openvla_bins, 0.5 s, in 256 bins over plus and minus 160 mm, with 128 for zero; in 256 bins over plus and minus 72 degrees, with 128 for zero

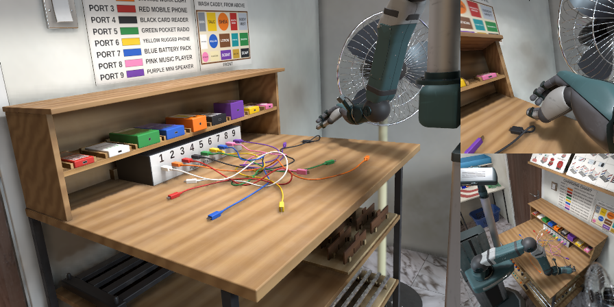R 308 -101 1393, -69 46 55, 30 -51 81, 16, tips 15 31 125, 23 62 126, 6 62 126. Base. Camera 1117, -8 -96 -25

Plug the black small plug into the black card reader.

136 140 108 128 128 128 42 128 128 128 128 128 128 128 128 128 128 128 128
